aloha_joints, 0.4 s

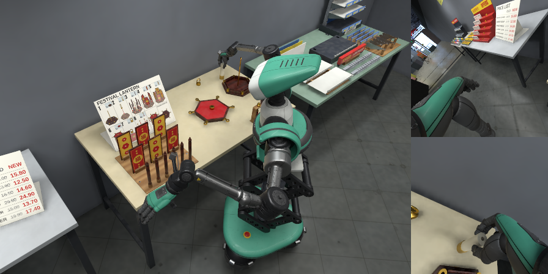R joints 61 100 -77 60 94 -37 23, 327 -824 100, 1 0 -100, 55 -84 0, 21, tips 16 30 124, 24 65 125, 6 66 125, -10 40 63, -21 39 57. L joints 97 87 -62 91 72 -83 28, 494 553 330, 1 0 -100, -89 -45 -1, 96, tips 15 12 123, 21 -106 124, 4 -106 125, -13 -107 122, -28 -104 102. Torso joints 217. Base. Camera 290 1180 1323, 5 -72 -69, -100 -10 3
[1.695, 1.521, -1.079, 1.592, 1.263, -1.449, 0.481, 1.00, 0.015, 0.012, 0.123, 0.021, -0.106, 0.124, 0.004, -0.106, 0.125, -0.013, -0.107, 0.122, -0.028, -0.104, 0.102, 1.072, 1.746, -1.347, 1.047, 1.645, -0.646, 0.405, 0.22, 0.016, 0.030, 0.124, 0.024, 0.065, 0.125, 0.006, 0.066, 0.125, -0.010, 0.040, 0.063, -0.021, 0.039, 0.057, 0.217, 0.000, 0.000, 0.000]

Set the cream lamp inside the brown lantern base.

[1.695, 1.522, -1.079, 1.591, 1.264, -1.449, 0.480, 1.00, 0.015, 0.012, 0.123, 0.021, -0.106, 0.124, 0.004, -0.106, 0.125, -0.013, -0.107, 0.122, -0.028, -0.104, 0.102, 1.076, 1.759, -1.327, 1.060, 1.632, -0.668, 0.408, 0.06, 0.016, 0.043, 0.120, 0.023, 0.057, 0.123, 0.006, 0.057, 0.122, -0.010, 0.040, 0.058, -0.021, 0.040, 0.053, 0.217, 0.000, 0.000, 0.000]
